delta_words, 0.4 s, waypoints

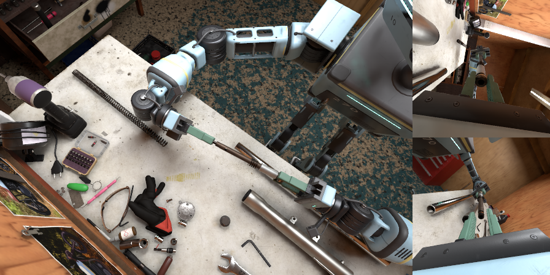R 39 619 226, 88 2 -47, -15 -93 -34, 25. L 230 627 124, -88 -5 47, 4 -100 -2, 25. Camera 779, 5 94 35, 100 -5 0

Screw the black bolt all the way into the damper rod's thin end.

R right 0 tipaway 0 close 25 L right 1 up 1 away 1 tipaway 0 close 25
